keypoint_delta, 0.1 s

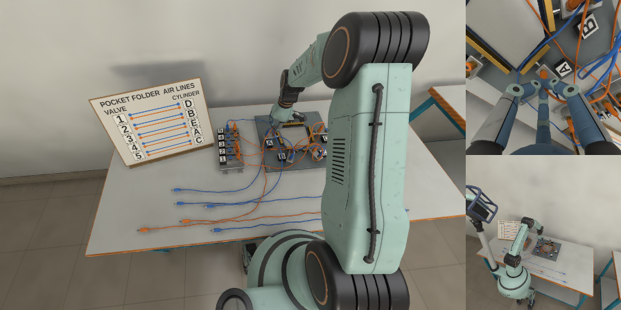R 202 651 524, -1 100 0, -90 -1 -43, 0, tips 0 -5 148, 4 4 147, -9 5 148. Base. Head -5 60. Camera 1551, 0 86 50, 100 0 0

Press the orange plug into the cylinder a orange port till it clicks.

R500494500517500508483500492t500483499i516507499m489506498 B500500500
